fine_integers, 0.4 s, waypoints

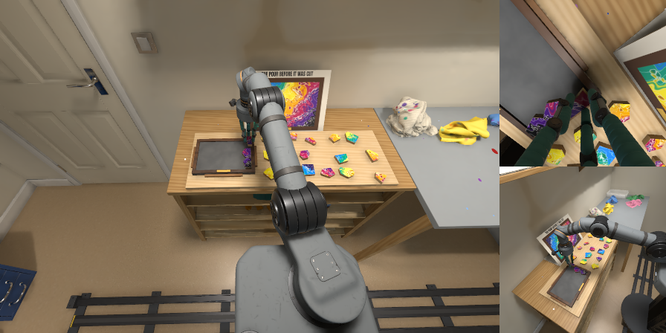R 702 153 77, -1 -1 -100, 100 4 -1, 29. Base. Camera 13 170 813, 58 -2 -82, -3 -100 0
70180,15296,7659,21732,22682,-233,2859,0,0,0

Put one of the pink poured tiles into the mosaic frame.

70176,15086,7716,21756,22702,-182,2284,2,561,-3
